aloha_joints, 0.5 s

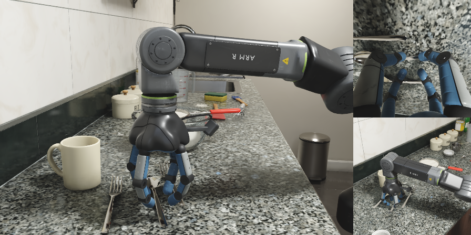R joints -82 64 -43 28 -142 -94 132, 225 633 938, 0 0 -100, -36 93 0, 39, tips 0 -28 146, 27 0 146, 0 27 146, -27 0 146. Camera -259 973 1218, 77 -60 -23, -61 -79 1
[-1.433, 1.119, -0.744, 0.481, -2.480, -1.649, 2.312, 0.26, 0.000, -0.028, 0.146, 0.027, 0.000, 0.146, 0.000, 0.027, 0.146, -0.027, 0.000, 0.146]

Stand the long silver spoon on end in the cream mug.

[-1.464, 1.108, -0.753, 0.557, -2.481, -1.603, 2.323, 0.26, 0.000, -0.028, 0.146, 0.028, 0.000, 0.146, 0.000, 0.028, 0.146, -0.028, 0.000, 0.146]
